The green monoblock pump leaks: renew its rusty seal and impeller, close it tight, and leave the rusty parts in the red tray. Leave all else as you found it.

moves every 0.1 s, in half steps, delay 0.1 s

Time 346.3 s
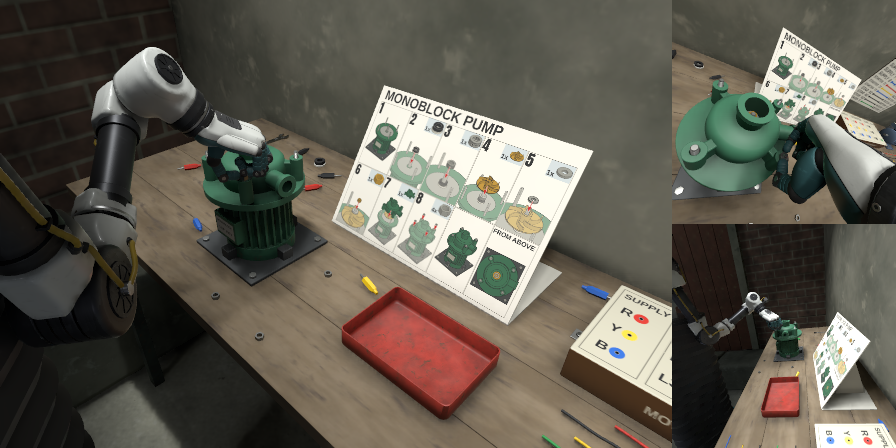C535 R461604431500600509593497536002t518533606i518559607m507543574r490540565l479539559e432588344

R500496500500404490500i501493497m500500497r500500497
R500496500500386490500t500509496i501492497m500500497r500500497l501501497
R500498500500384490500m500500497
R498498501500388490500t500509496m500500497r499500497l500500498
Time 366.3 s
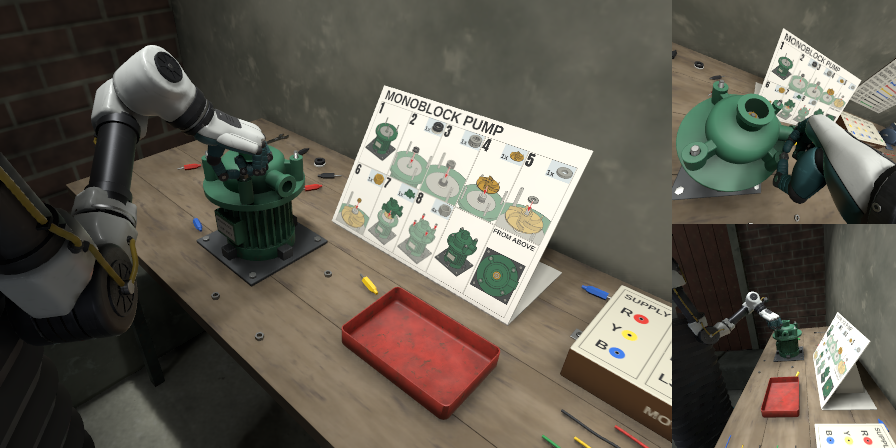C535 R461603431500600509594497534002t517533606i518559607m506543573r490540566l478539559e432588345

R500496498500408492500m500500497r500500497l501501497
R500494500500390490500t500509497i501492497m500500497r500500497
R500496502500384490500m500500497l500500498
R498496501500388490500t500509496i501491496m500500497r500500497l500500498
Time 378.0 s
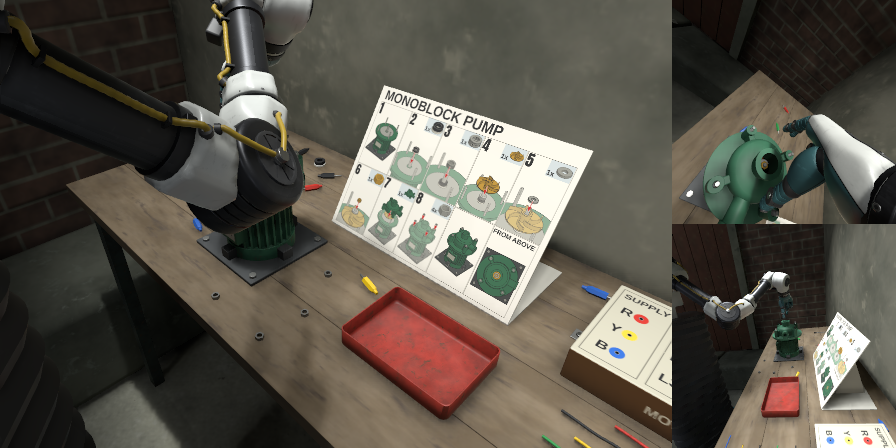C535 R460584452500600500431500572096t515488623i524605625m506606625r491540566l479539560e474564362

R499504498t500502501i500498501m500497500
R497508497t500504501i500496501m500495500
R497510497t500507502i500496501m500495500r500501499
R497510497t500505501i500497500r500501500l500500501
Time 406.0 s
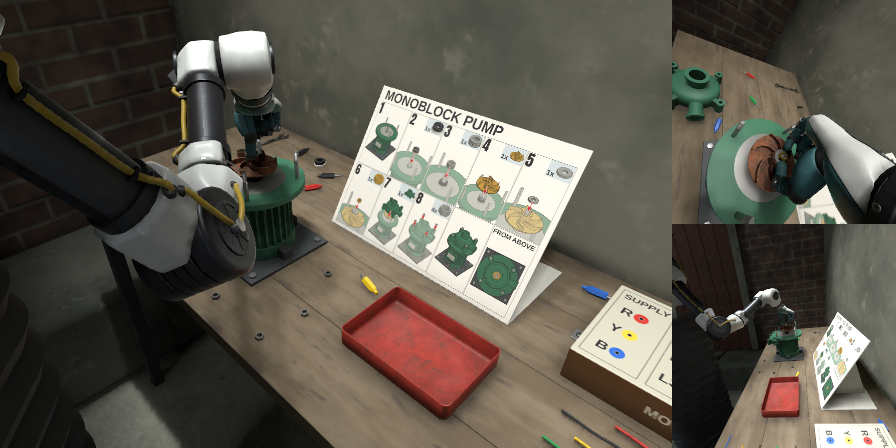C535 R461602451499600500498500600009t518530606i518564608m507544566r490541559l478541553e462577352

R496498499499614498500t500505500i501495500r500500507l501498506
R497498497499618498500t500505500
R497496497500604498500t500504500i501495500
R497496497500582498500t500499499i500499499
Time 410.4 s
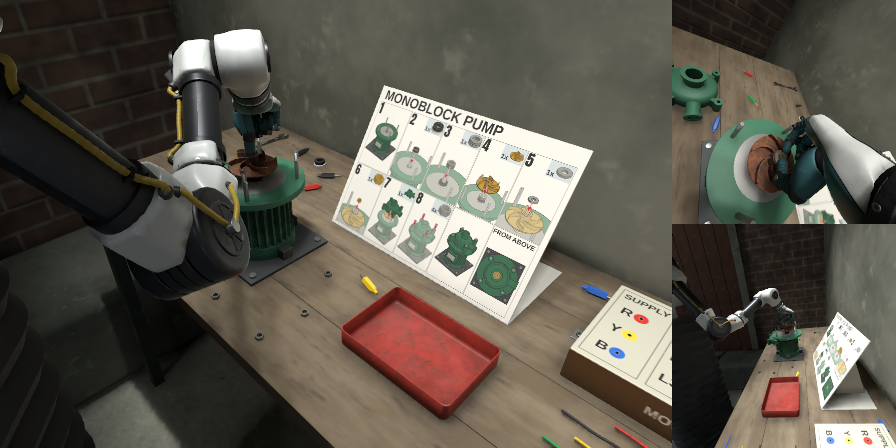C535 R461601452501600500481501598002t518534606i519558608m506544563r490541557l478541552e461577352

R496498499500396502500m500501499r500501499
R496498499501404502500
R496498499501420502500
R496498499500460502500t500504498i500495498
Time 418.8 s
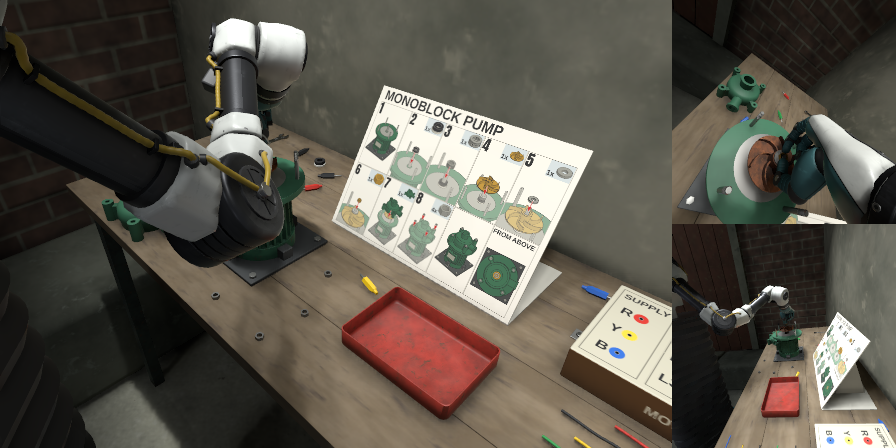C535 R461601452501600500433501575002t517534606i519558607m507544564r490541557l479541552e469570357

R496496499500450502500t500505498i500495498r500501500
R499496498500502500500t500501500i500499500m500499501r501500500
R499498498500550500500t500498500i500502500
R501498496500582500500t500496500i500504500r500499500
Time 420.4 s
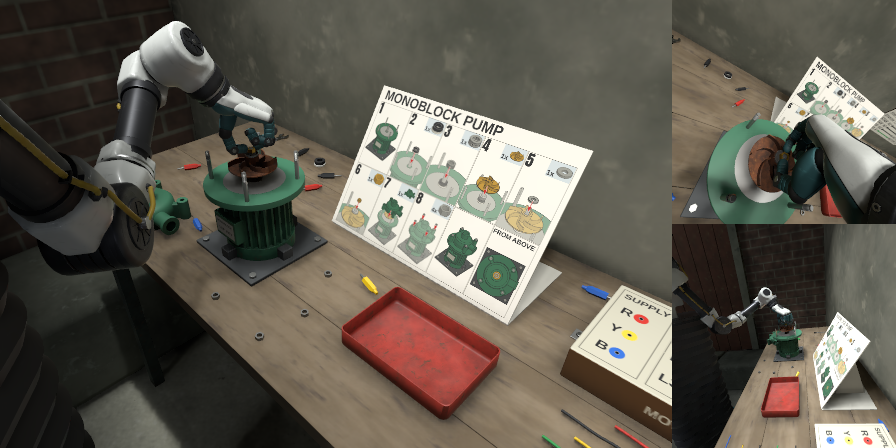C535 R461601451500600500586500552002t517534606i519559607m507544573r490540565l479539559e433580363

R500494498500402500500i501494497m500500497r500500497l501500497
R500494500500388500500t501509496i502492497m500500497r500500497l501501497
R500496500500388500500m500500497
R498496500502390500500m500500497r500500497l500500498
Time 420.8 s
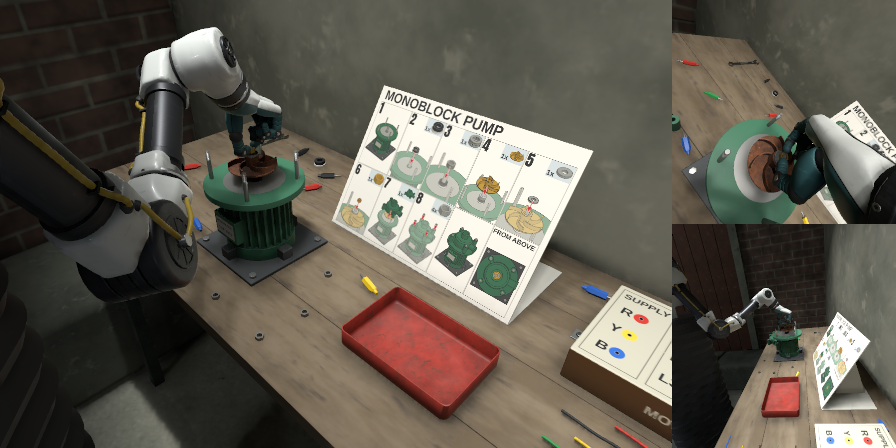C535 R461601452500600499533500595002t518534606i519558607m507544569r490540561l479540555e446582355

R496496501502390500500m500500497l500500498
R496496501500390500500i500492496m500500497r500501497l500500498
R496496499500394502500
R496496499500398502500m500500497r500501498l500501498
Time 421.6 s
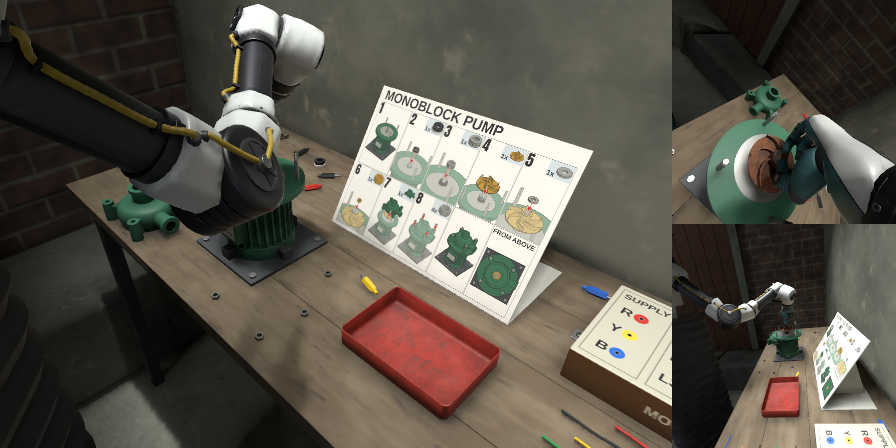C535 R461601452500600500415500552002t518534606i518558608m507544563r490542557l478541551e469566364

R500496498500572498500t500497501i500503500
R501498496500592500500t500495501i499505500
R499498496502602500500t500496500
R497496497502606500500t500499499
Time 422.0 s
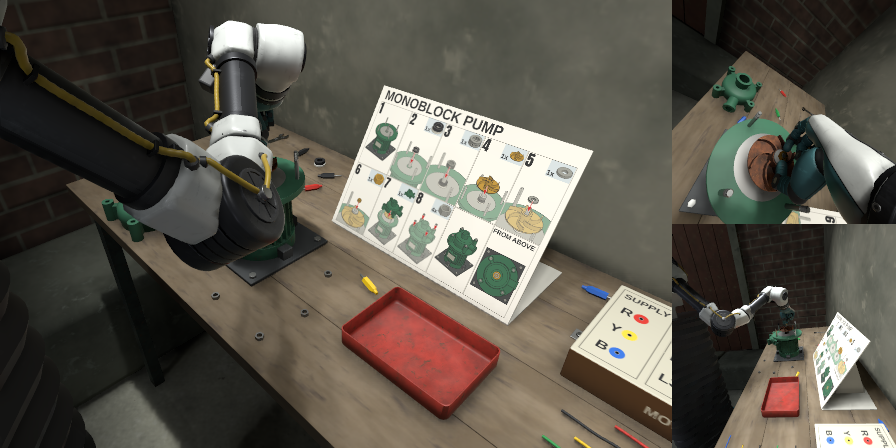C535 R461601452500600499453501588008t518530607i518562608m507544564r490541558l478540552e470571356

R497496497502608500500i500502500m500500505r500500502l501499502
R499496498500608498500i500501500m500500506l501499505
R499498498499610498500t500505500i501495500m499500509r500499508l501500507
R497498497499614498500i501495500l500500505
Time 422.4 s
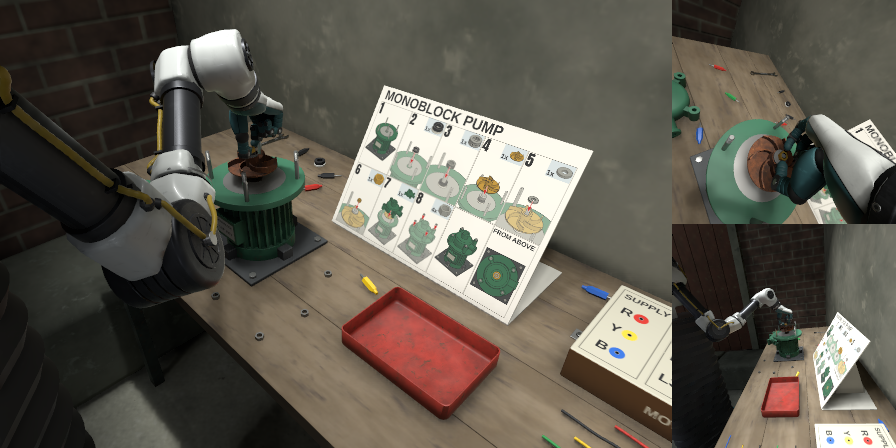C535 R461601451499600501530500596009t518530606i518564608m507544570r490541560l479539556e454580352

R497498497499612498500i501495500
R496496499499590498500t500499500i500499500
R496496499499564498500t500501498i500497498m500500499r500500499l500500499
R497498497499534498500t501505497i501494496m500500497r500500497l501500497
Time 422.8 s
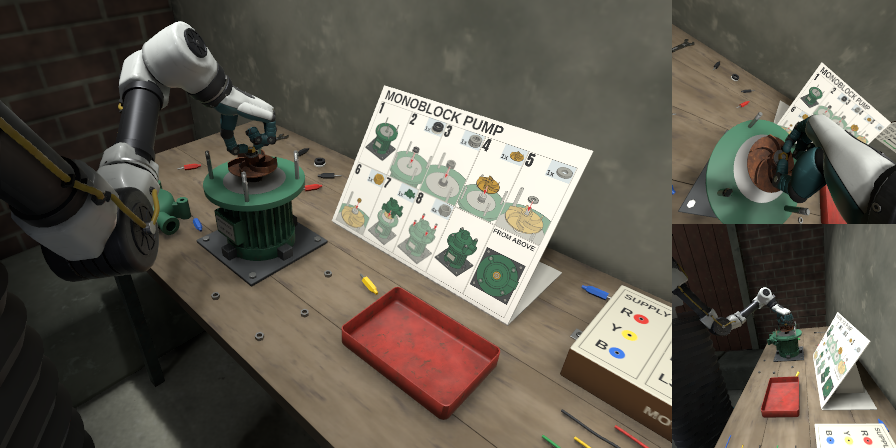C535 R461601451500600501585500552003t518533606i519559608m506544574r490540566l479539559e434581362

Rt501509496i501491495
R499496498m500500497r500500497l501501497
Rm500500497r500500497l501500497
R499498498500492500500i502491496m500500497l500500498
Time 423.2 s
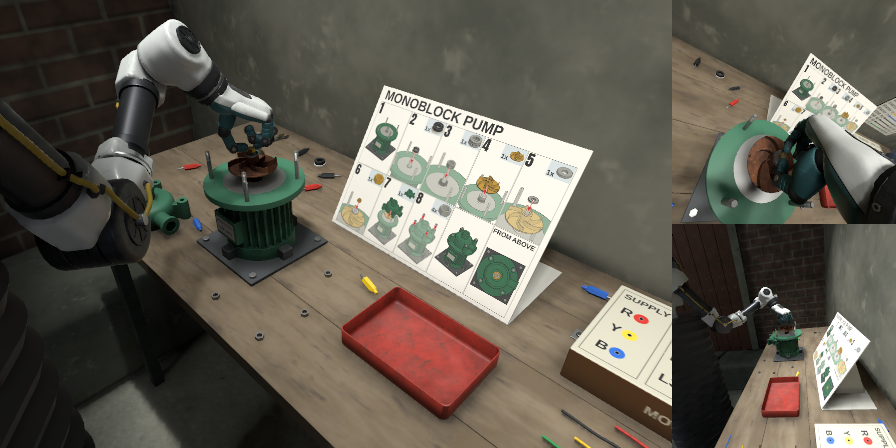C535 R461601451501600500590499544002t518534606i518558607m506544571r491540562l479539556e431580365

R499498498500470500500m500500497r499500497l500500498
R500498498500442500500m500500497l500500498
R500498500500412500500m500500497r500501497l500501498
R500500500500392500500
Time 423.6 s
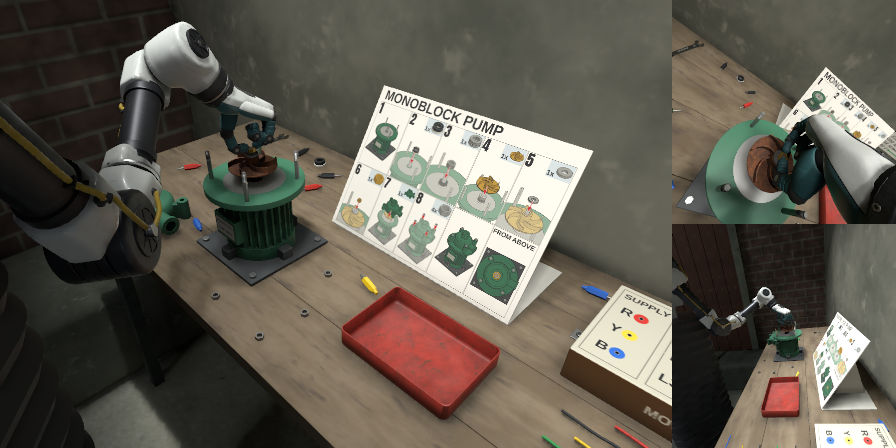C535 R461601451500600500573500568002t518534606i519558608m506544567r490540559l479539553e435581361

R498500501500388500500m500500497r500501498l500501499
R498500501500388500500
R496500501500390500500
R496500499500390500500m500501499r500501499l500501499
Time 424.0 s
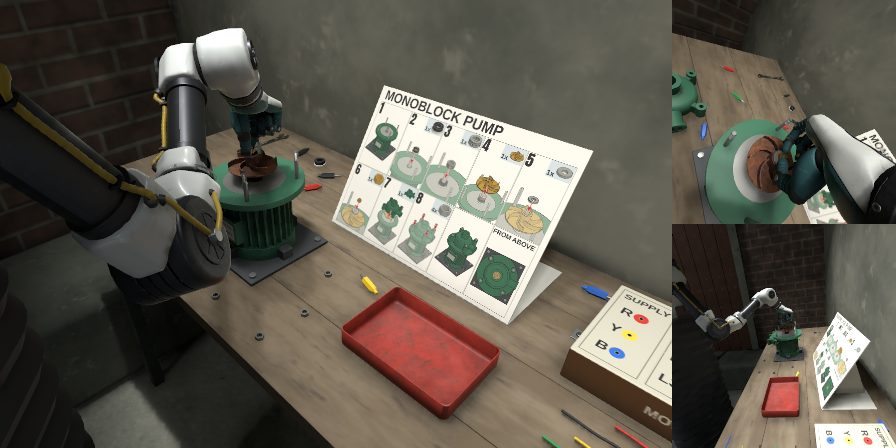C535 R461601452501600500501500600002t518534606i519558608m506544563r490541557l478541552e456580353

R496500499498392501500
R496500499498394501500
R496500499500404502500r499502499
R496500499501420502500
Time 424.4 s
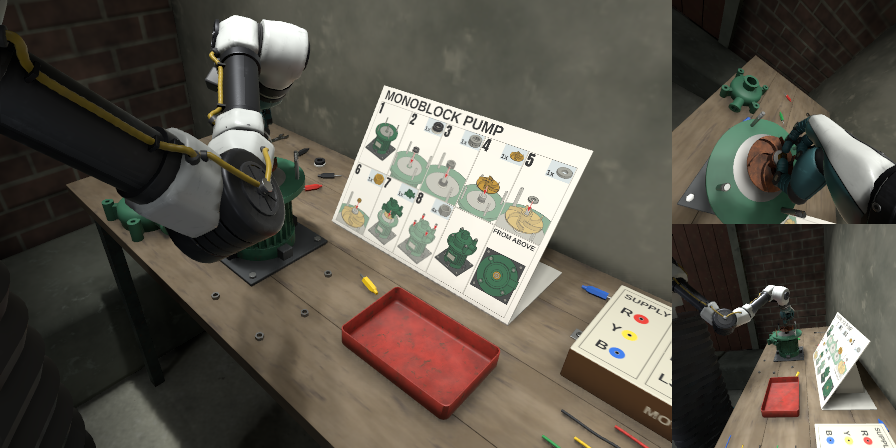C535 R461601452501600500431501573002t518534606i519558608m506545563r490542556l478542551e470570358

Rt500504498i500496498r500501500
R497500497500512500500t499500500i500499500r501499500
R499500498500558500500t500498500i500502500
R501500496500588500500t500495501i500504500r500499500
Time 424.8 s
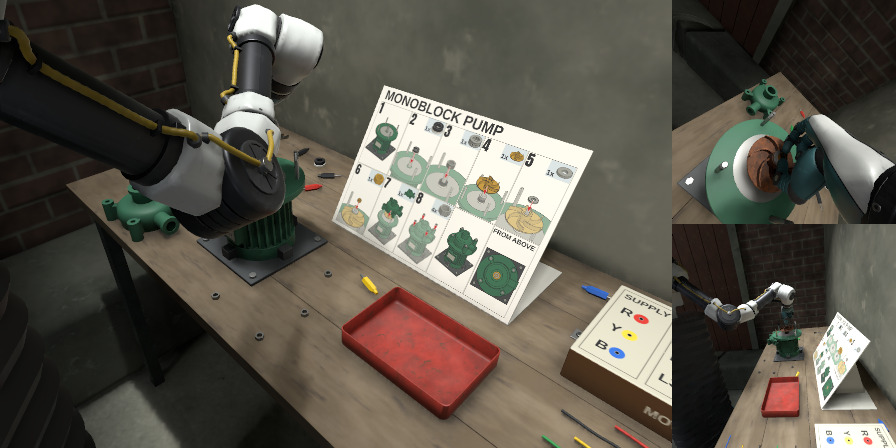C535 R461601452501600500421500562002t517534606i519558608m506545563r490543556l478542551e470566363

R499500496500602500500i500504500
R497496497502606500500t501498500i500503500
R498496500502608500500i500502500m500500501r500500501
R499496498500610500500t500500499i499502500m500499505r500499504l500499501
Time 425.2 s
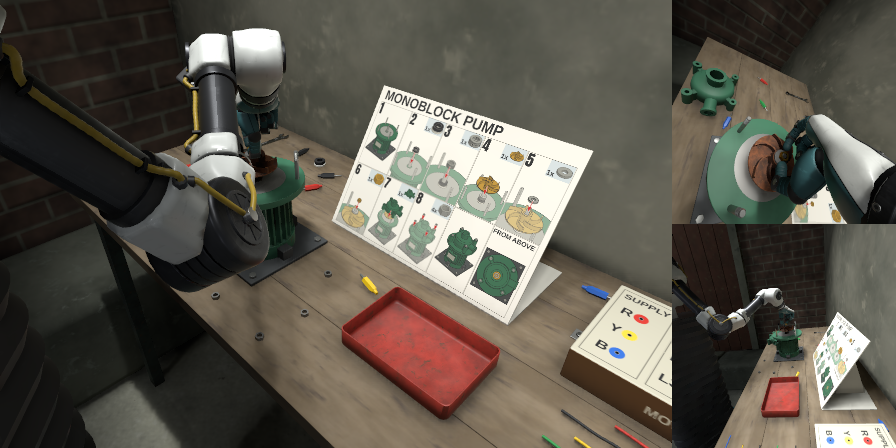C535 R461601452500600500482500598009t518529606i519562608m506545563r490542556l478542551e466575353

R499496498500610498500t499503500i499497500m500499511r500498510l501497509
R499496498500614498500t499505500i499495500
R497496497500616498500i500495500m500500506
R497496497500600498500t500503500i500495500
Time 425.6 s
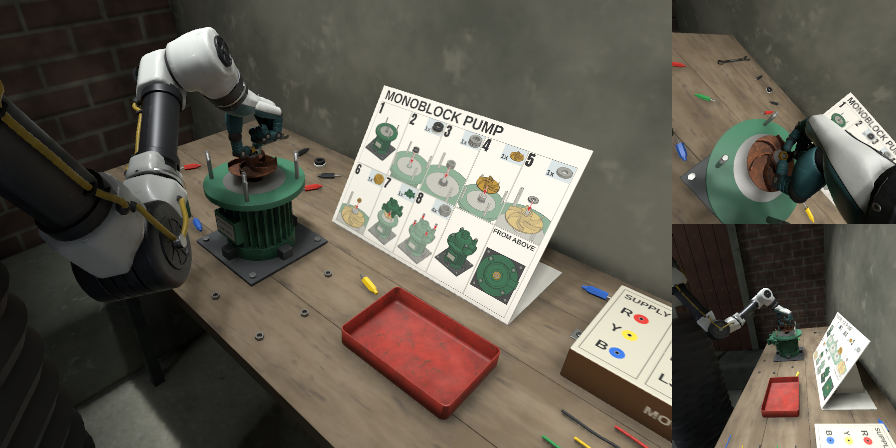C535 R461601451499600500559500581004t517533606i518560608m506543573r490540565l479538559e444582355

R496496499499578498500t501500499i501498499l500501500
R498496500499526498500t501503498i501495497m500500498r500500498l500501498
R498496500500474498500t501507496i501493495m500500497r500500497l501500497
R500496498500428498500t501506497i501494496m500500497l501500497
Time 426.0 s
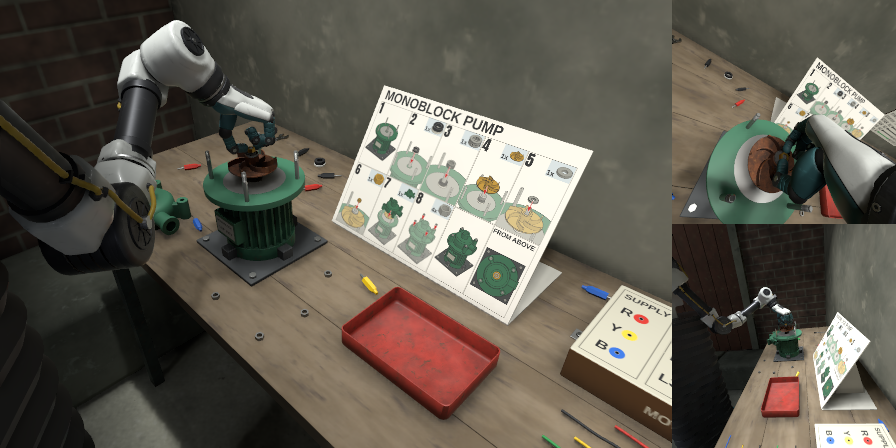C535 R461601451500600500585500553002t518533606i519558607m506543573r490540565l479539558e433580363

R500496498500398500500t500505498i501495498m500500497r500500497
R500494500500388500500m500500497r500500497l500500497
R498494501500390500500t500506497i501494497m500500497
R496494501500390500500t500507497i501493497m500500497r500500497l500500498
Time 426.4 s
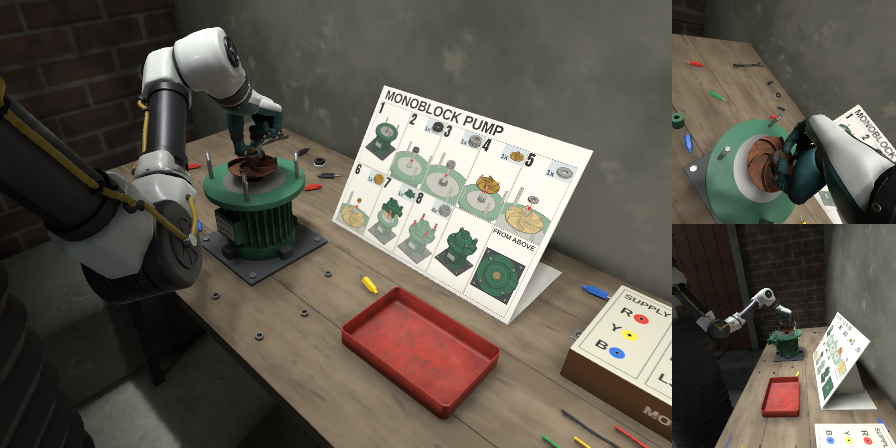C535 R461601452500600500528500596002t518534606i519558608m506543569r491540561l479539555e448582355

R496494499500392500500t500508496i501492496m500500497r500500497l500501498
R496492499500392502500t501509496m500500497l500501498
R496492501500394502500m500500497r499501498l500501498
R496490501501400502500i502491495m500501498
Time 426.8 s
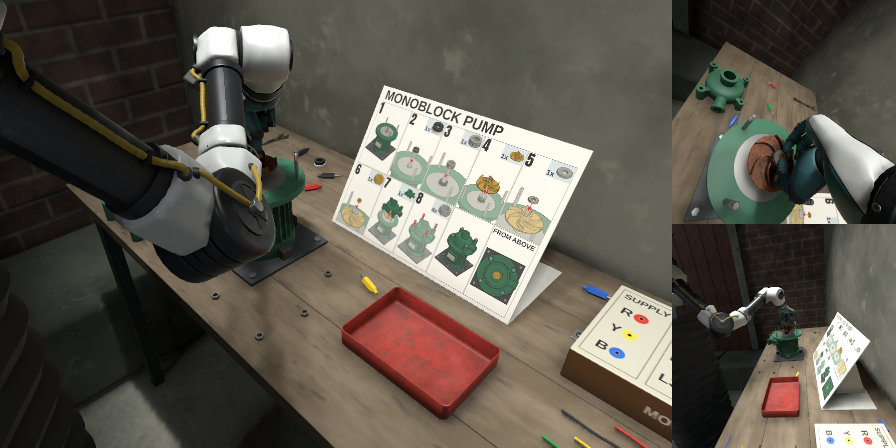C535 R461600452501600499452501588001t518534606i518558608m506543565r491540558l479540552e467573354

R496490499501414502500
R496490499500434502500m500501499r500501499l500501499
R496494499500464502500
Rt500507496i501493496m500501499r500502499
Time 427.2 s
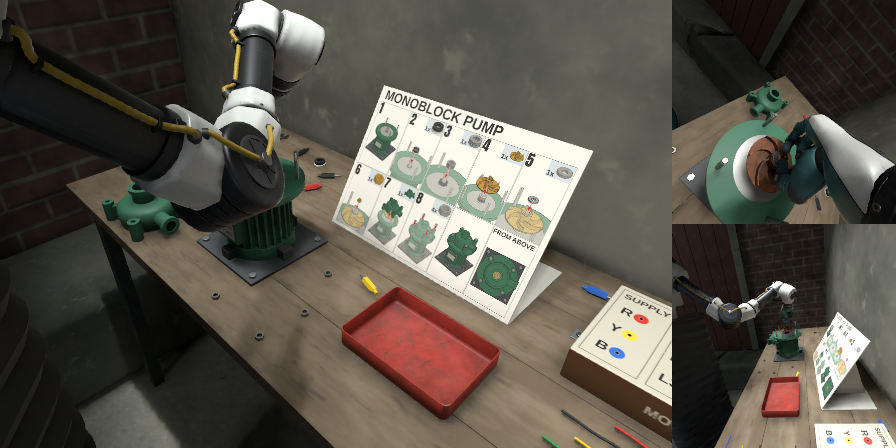C535 R461599452501600500413500549002t518534606i519558608m506544563r490541557l478541551e469566365

R499496496t500506497i501494497
R499494498500500500500t500503498i500497498
Rm500500501
hold
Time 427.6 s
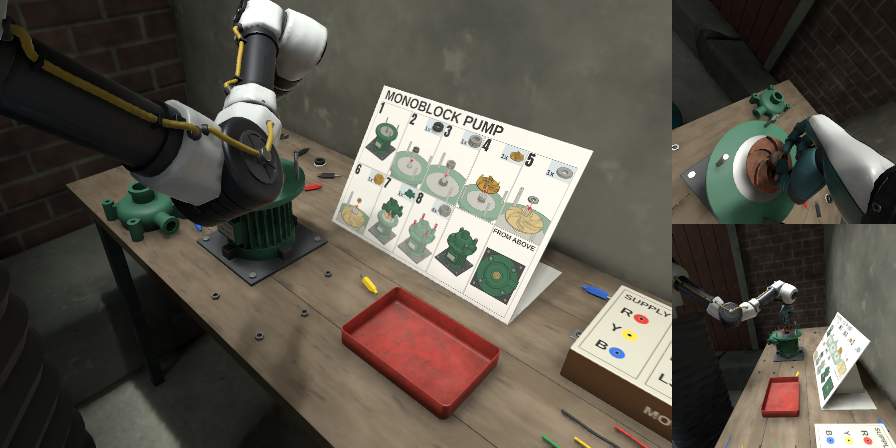C535 R461599452500600500412500547002t518534606i518558608m506545562r490542556l478541551e469565367

R499494498l500500501
R499488498r500500501
R499478496i501497499m500499501
R502464492500502500500t500502499m500499502r500500501l501500501
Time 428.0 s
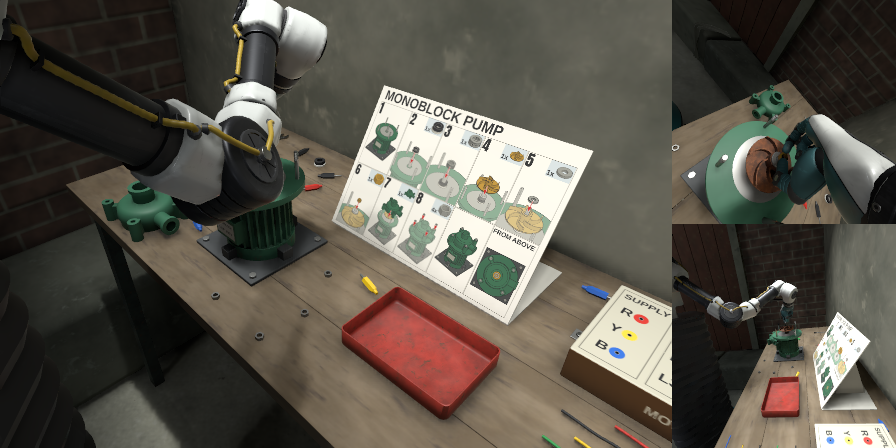C535 R461598452500600500412500547002t518534606i518558608m506545563r490542557l478541552e469565367

R513462483500506500500r500500501
R538478456498514501500l501499501
R559500430495520503500m500500501r500500501
R566522417492520506500
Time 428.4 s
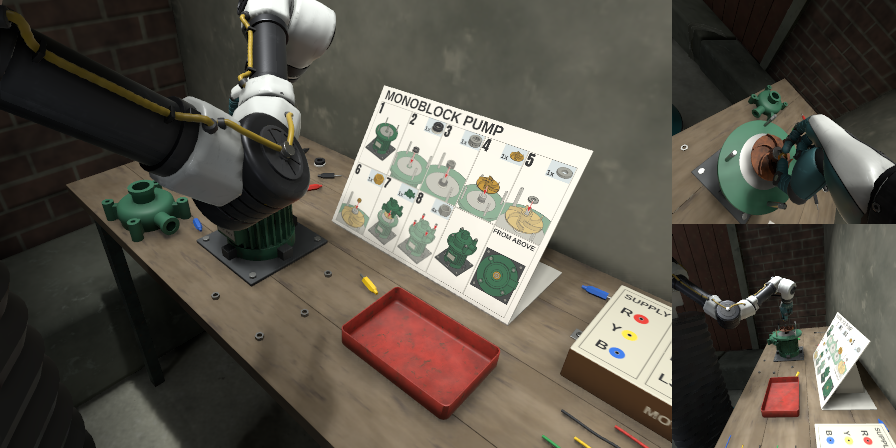C535 R466593446500600499415500553002t518534606i519558608m506544565r490542558l479541553e476562361

R564542417490516508500
R556558425492514508500t500503498
R548572430492512506500t500502499i500498499
R538584437492514506500l500500501
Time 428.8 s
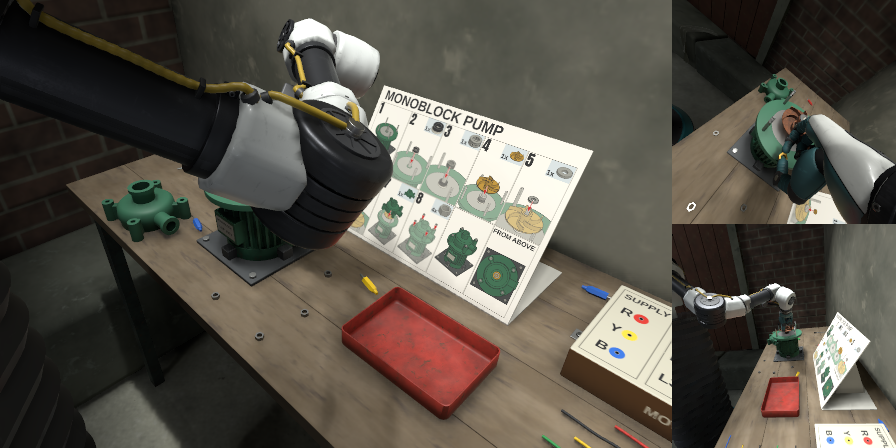C535 R479604429494600493422500563002t518534606i519558608m506544566r490542559l479540553e494552342

R530592446492516506500m500500501
R520600453495518505500
R509606463495520503500
R496610476497522503500
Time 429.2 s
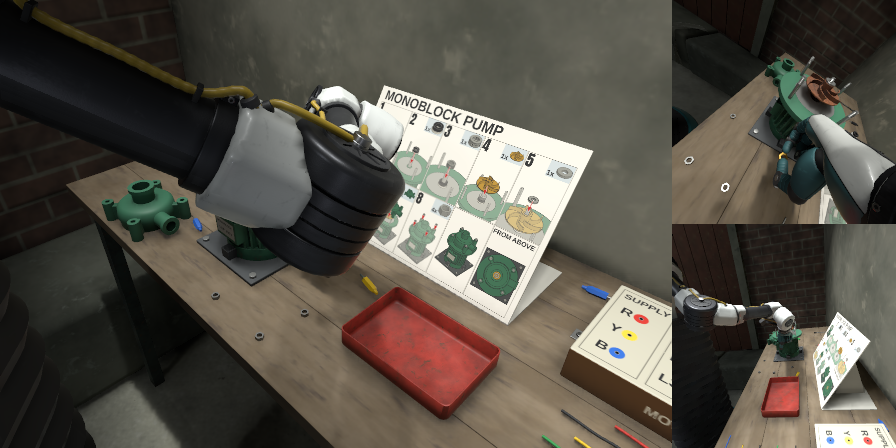C535 R485624418489599489430500572002t518534606i519558608m506544567r490542559l479540554e496552334

R487606486498522501500
R487590495500516500500t500503498i500497498m500500499l500500499
R490572498500508498500t500504498i500496498m500500498r500500499l500501499
R494550500500504498500m500500497r500500498l500501498
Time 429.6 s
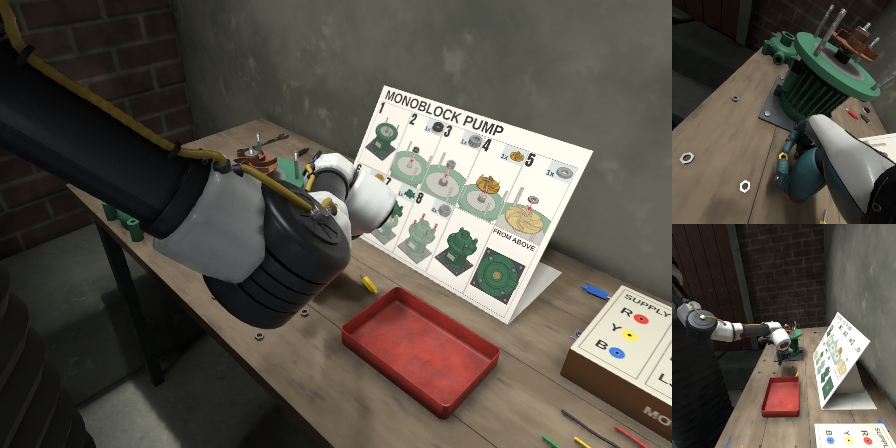C535 R484646416485598490441500580002t518534606i518558608m506544566r490542559l478541553e486565333

R496530499t501505497i501495497m500501498r500501498
R498514500t501504498m500501498
Rt500502499i500497499
Rm500500501r500499501l501500501
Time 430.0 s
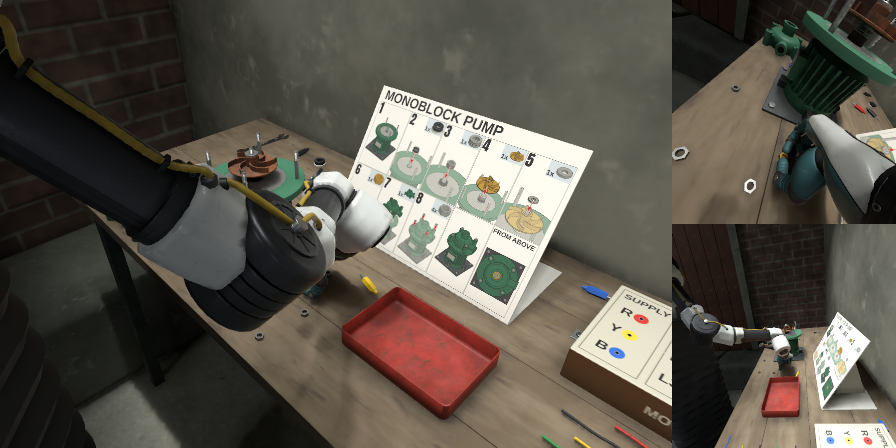C535 R483652416486598490441500581002t518534606i518558608m506545563r490543557l478541552e481569336

Rm500499502
Rm500500501
Rt500501500i500499500m500500499r500501499l500500499
Rt500499500i500501500
Rt500496500i500504500
Rt500494500i499507500l500500501
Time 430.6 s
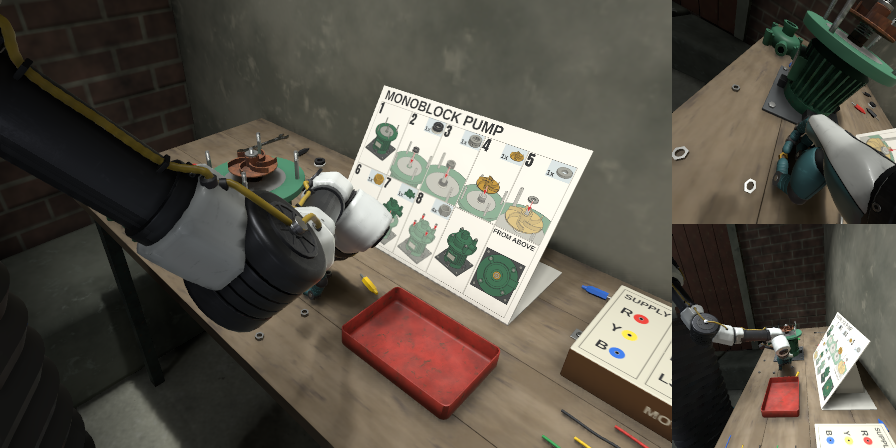C535 R483652416486599490441500581003t518534606i518559608m506545563r490543557l478541551e481569336

Rt500495501i499506500m500499505r500498503l500498502
Rt499498501m500500506r500499503l500498505
Rm500500506r500497504l500499504
R498490500t499498500i499503500m500500506r500499506
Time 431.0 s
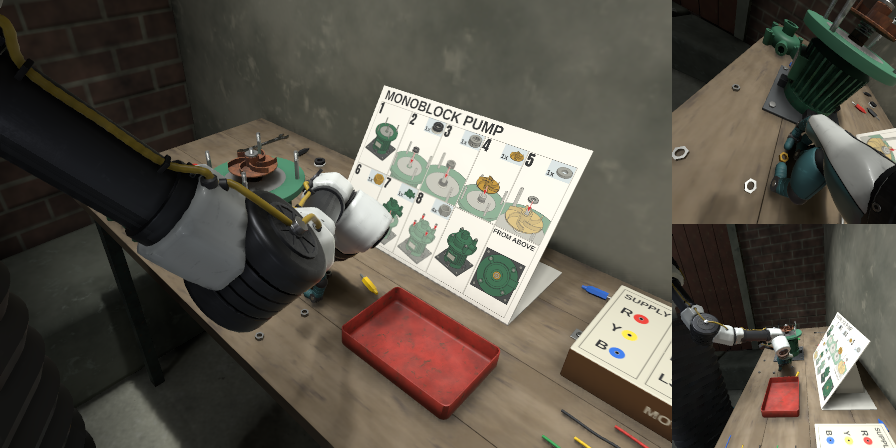C535 R483652416486599490441500581011t518528607i517565608m506544568r490542560l478539555e480570336

R500470500i500503500m500499505l501500502
R506444501t500495500i500505499
R517416504500498500500i500503500r499500502l500500502
R524398510t500497500i500503500l500500502
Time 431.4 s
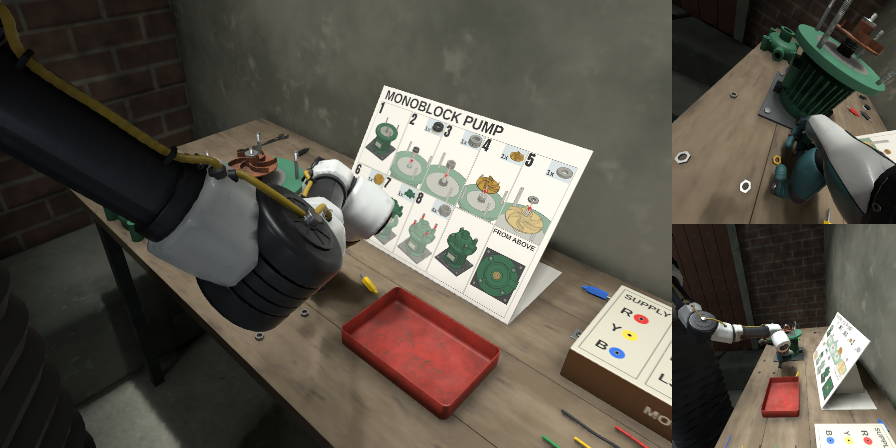C535 R484645416486599490441500581017t517524607i517570607m506543574r491540565l479539557e484567333

R518386519500496500500r500500501
R505386528
R490388541
R475394550
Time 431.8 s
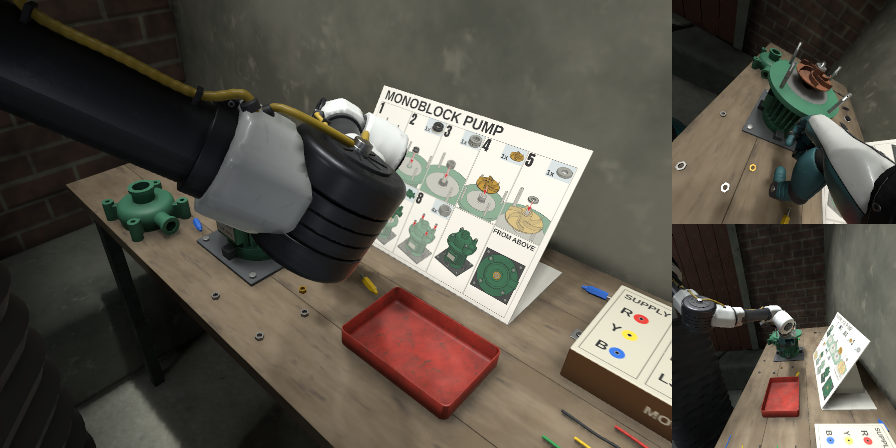C535 R488621421487599490440500580020t517523606i517572608m506543574r490540566l479539559e496552332

R461402556
R452412562
R440426568500504500500
R430438573500508500500
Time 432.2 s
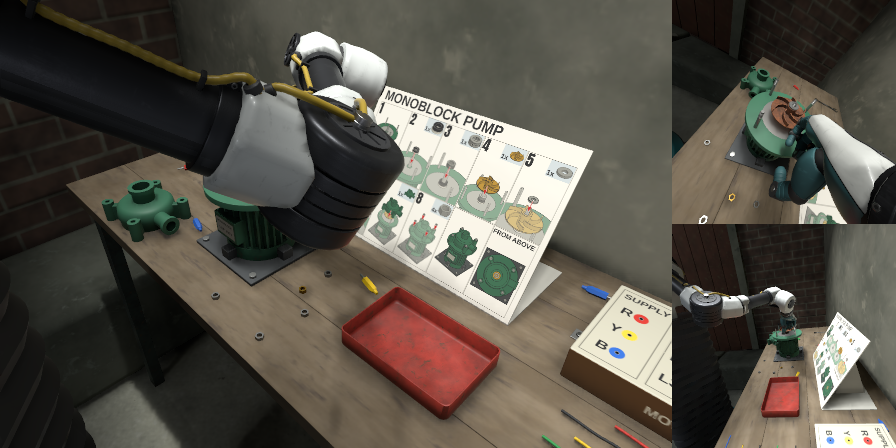C535 R479602433487599490440500580020t517523606i517572608m506543574r490540566l479539559e496550339

R423456578500512500500
R424476574500516500500
R441508555500516500500
R461532534500512500500
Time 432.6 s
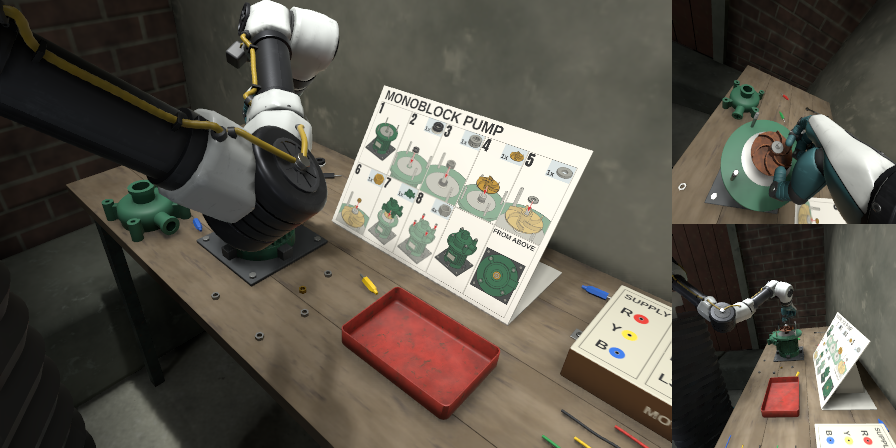C535 R464595449485598491448500585020t517523606i517572608m506543574r490540566l479539559e480563354

R483540512
R496532501502502499500t500505500i500495500
R500516498
R499504498i500495500
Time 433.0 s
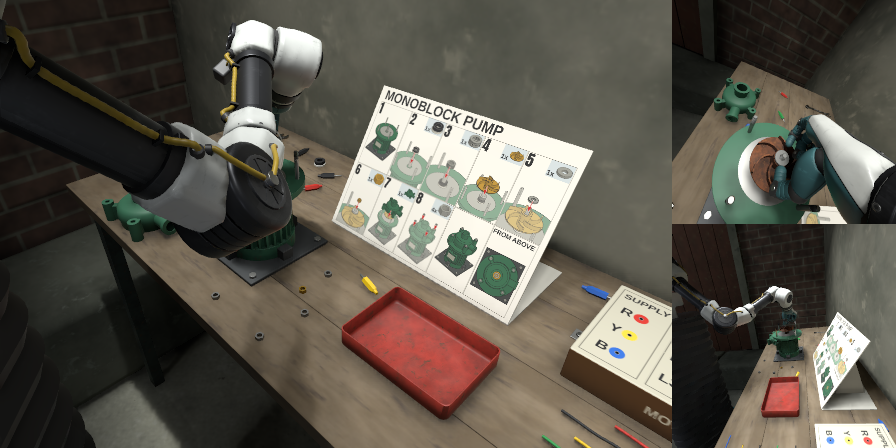C535 R461603452485598491452500587016t517525607i517569608m506543574r490540566l479539559e472568358

Ri500495500
Rt500501500i500495500
Rt501502500i501495500
Rt501503500i501495500
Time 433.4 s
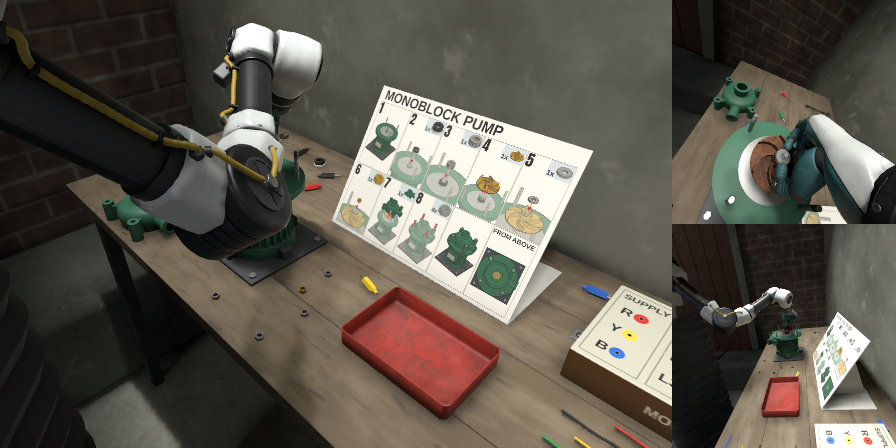C535 R461603452485599492452500587010t517528607i518563608m506543574r490540566l479539559e471569358

Rt500500499i500499499
Rt500502498i500497498m500500499r500500499
Rt500505498i501495497m500500497r500500497l500500497
Rt500506498i501494497l501500497
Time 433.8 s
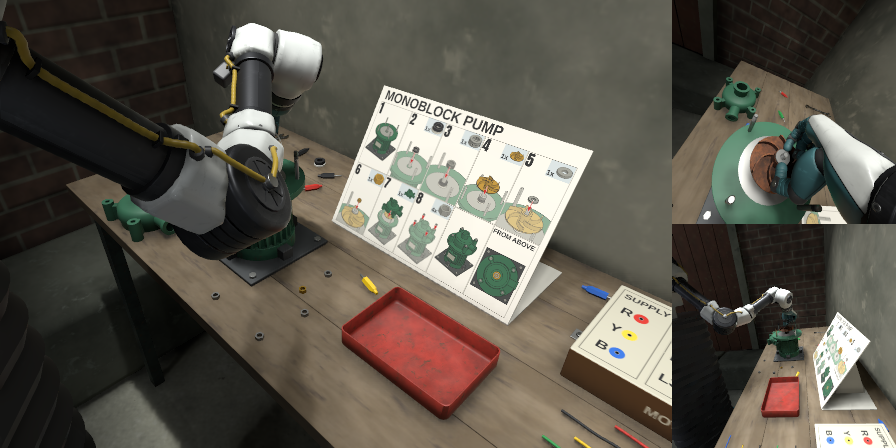C535 R461603452485599492452500587009t518529606i518562608m506543573r490540566l479539559e471569358

Rm500500497r500500497
Rm500500497r500500497l501501498
Rm500500497l500500498
Rt500504498m500500497r500500497l500500498
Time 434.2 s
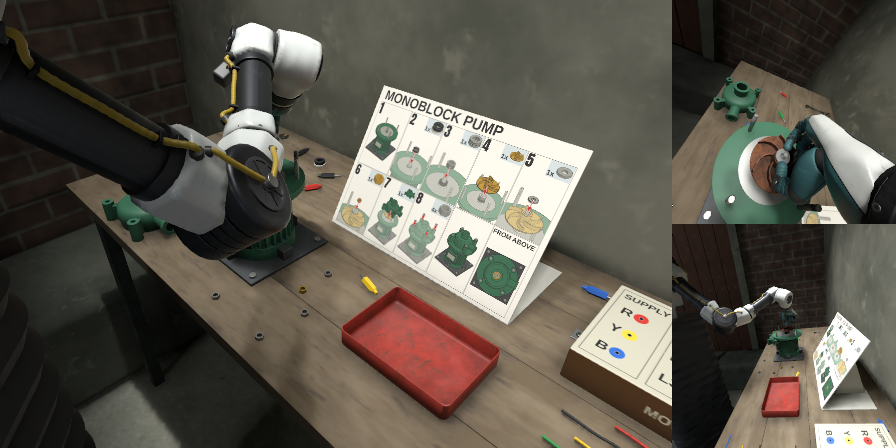C535 R461603452485599492452500587008t518530607i518563608m506543569r490540562l479540555e471569358

R499496498m500500497r500500497l500500498
R497488497
R497476497m500500497r500501497l500501498
R499464498
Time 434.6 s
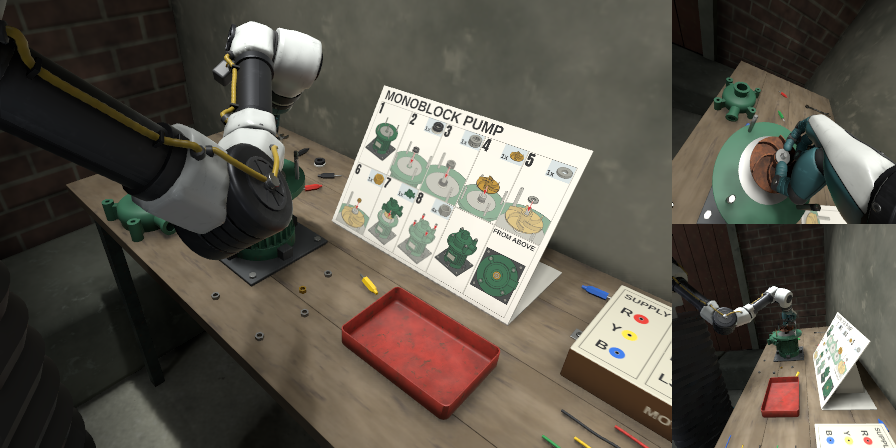C535 R461602452485599492452500588008t518530607i518563608m506543566r491540559l479540553e472568358

R504458491500498500500
R528466464500488500500m500501499r499501499l500501499
R547484435500480500500
R553506418500474500500
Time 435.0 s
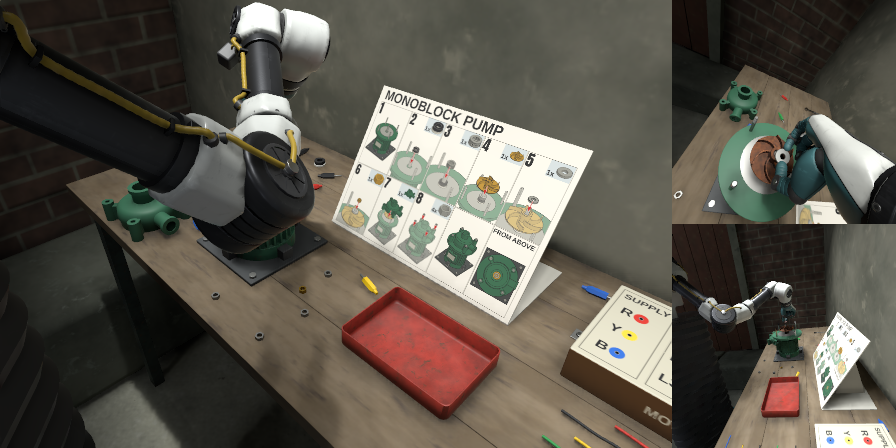C535 R465595447486599491447500585008t518530607i518562608m506544563r490541557l478541551e478565356

R548526413500472502500t500504497m500501499r500502499
R536544412500472502500
R525558418500476500500
R515568423500478500500
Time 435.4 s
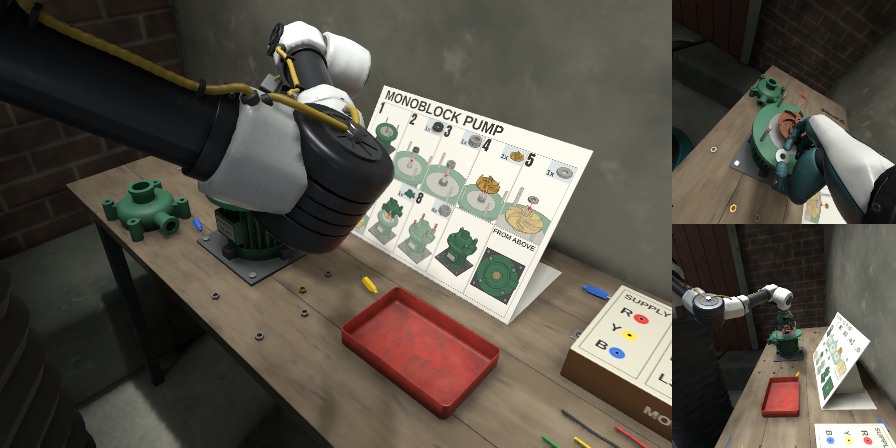C535 R475603429488599488431500573009t518530607i518563608m506545562r490543556l478542551e494552341

R507574430498482500500
R500582432498484500500
R493584438500488500500
R487588445500492500500
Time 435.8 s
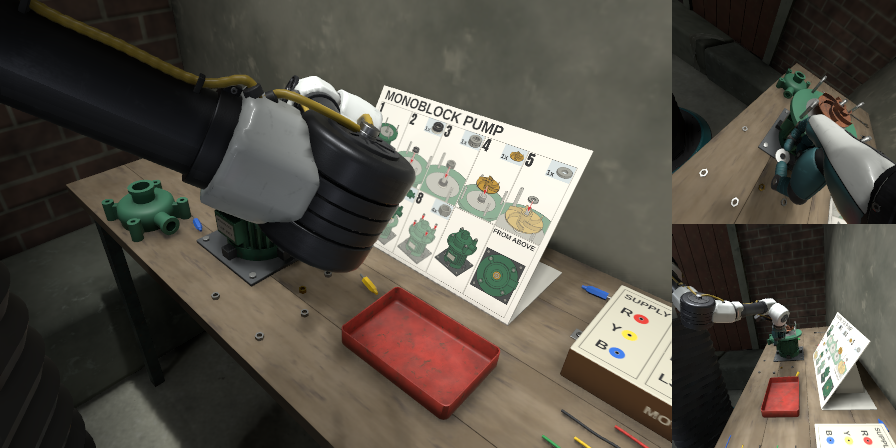C535 R476620414489599487422500563009t518530607i518563608m506545562r490543556l478542551e498550332

R481590452
R473590460500502500500
R471588468500504500500
R478576480
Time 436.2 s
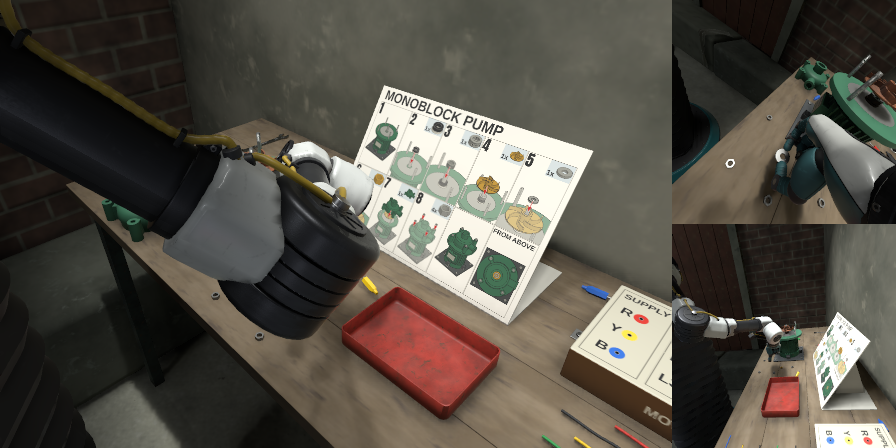C535 R472639404489598487422500562009t518530607i518563608m506545562r490543556l478542551e491560325

R489560493
R496542499500502498500
R498524501
R500510500
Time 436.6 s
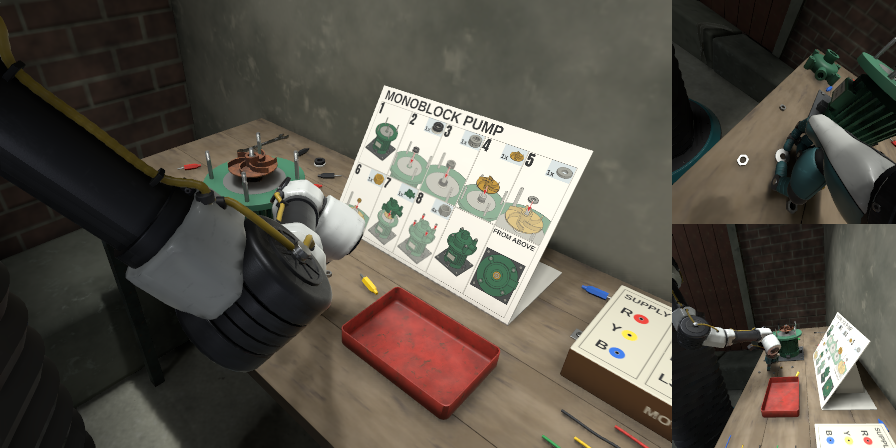C535 R470652402489599487422500563009t518530607i518563608m506545562r490543556l478542551e482569326

hold
R498498500
hold
Rt499502499i501495498
